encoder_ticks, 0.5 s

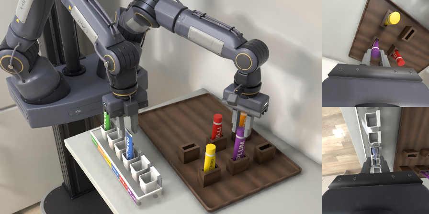R joints -51 47 -39 95 12 53 17, 464 -39 153, 1 1 -100, 7 100 1, 26. L joints -24 68 -64 51 38 79 89, 642 218 156, 0 0 -100, -96 -30 0, 25. Torso joints 579. Base. Camera 1215 -418 782, -70 45 -55, 55 83 -2
1464,2582,1600,3127,2183,2650,2238,26,1773,2826,1314,2629,2484,2942,3064,25,579,0,0,2048

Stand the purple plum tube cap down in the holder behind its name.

1585,2393,1607,3187,2391,2714,2246,26,1733,2667,1368,2719,2536,3033,3052,22,580,0,0,2048
